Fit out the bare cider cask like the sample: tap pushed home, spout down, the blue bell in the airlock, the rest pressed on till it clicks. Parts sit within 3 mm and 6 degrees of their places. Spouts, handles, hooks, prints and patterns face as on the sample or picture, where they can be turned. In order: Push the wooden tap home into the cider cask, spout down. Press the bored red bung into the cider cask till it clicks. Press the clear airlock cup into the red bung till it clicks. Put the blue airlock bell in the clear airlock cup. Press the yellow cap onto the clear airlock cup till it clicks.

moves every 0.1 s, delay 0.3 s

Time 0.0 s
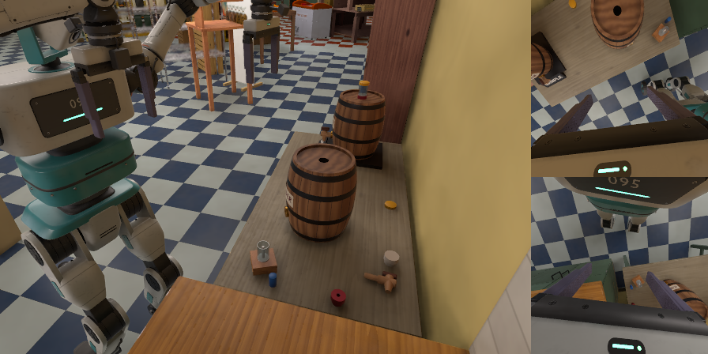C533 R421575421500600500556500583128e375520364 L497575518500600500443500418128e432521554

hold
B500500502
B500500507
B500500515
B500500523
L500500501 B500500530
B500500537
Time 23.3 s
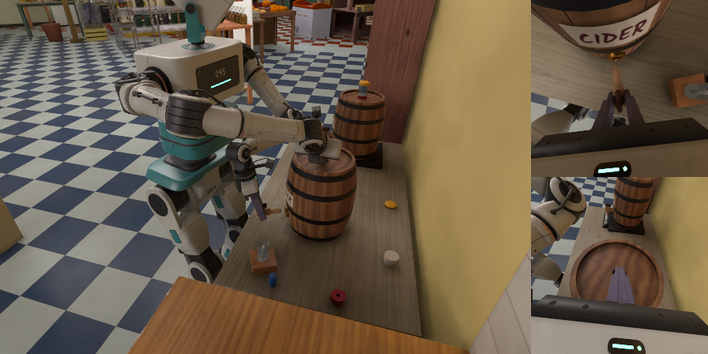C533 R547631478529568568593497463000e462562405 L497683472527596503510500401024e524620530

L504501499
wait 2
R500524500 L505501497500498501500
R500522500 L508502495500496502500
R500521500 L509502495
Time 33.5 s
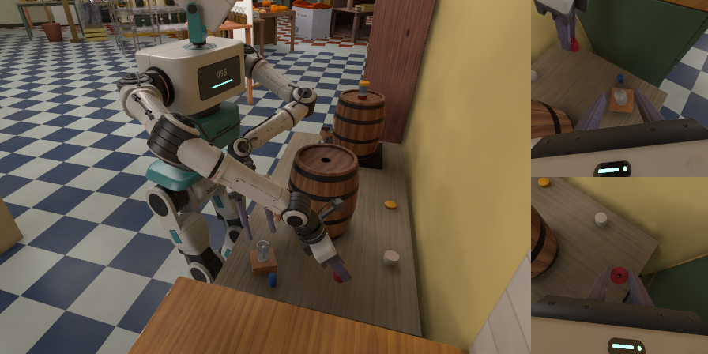C533 R552667399551585509519499402039e453571398 L497668429525579444409500459065e532596518

R500455530500495500500
R500457532500495500500
R500459534500494501500
R500461537501493501500
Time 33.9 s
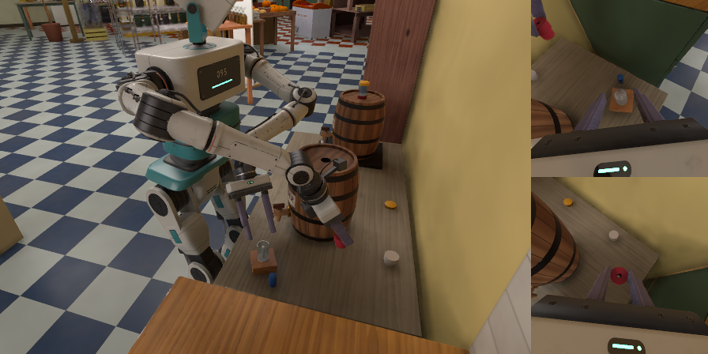C533 R552648408551585512524499403039e450558397 L497668429525579444409500459065e532596518

R500462539501493500500
R499464541500492500500
R499468544500492500500
R499472547501492500500
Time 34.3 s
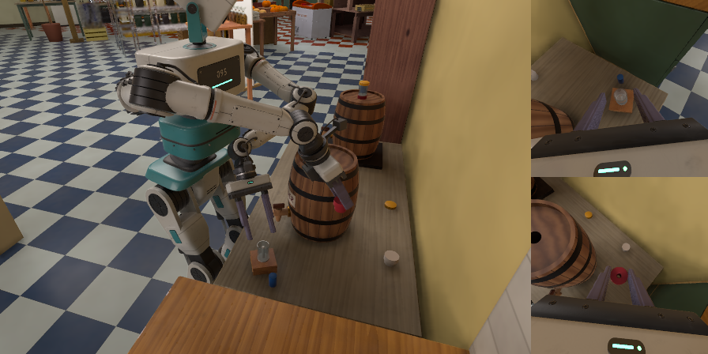C533 R552627424549586517533499406039e449547400 L497668429525579444409500459065e532596518

R498477549501491500500e510485514
R498483551500490500500
R498492553500490500500
R497503553501491500500
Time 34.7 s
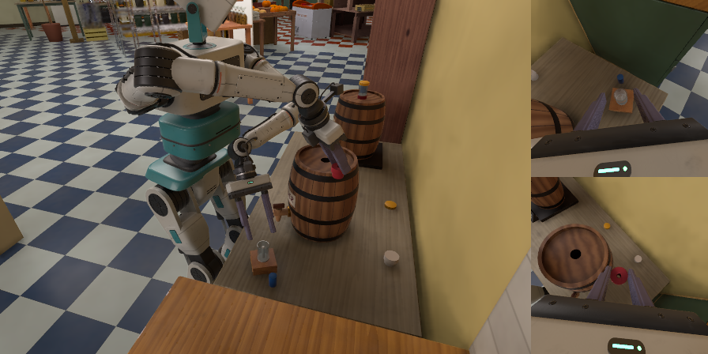C533 R552613444547586522544500410039e451539405 L497668429525579444409500459065e532596518

R497514547501492499500
R496523538501493499500
R497523524
R499517511501498500500
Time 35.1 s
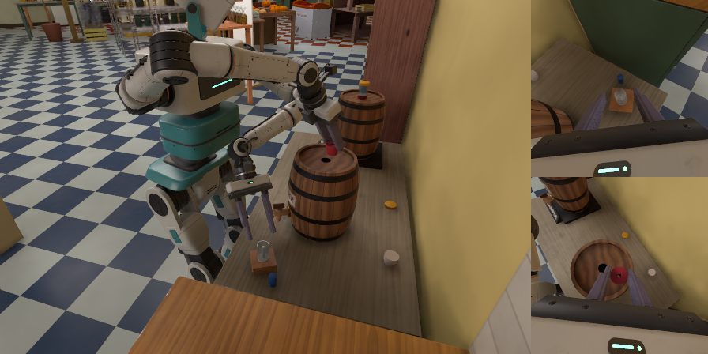C533 R551609466543586529556500417039e458535412 L497668429525579444409500459065e532596518

R500509504
R500503500
hold
hold
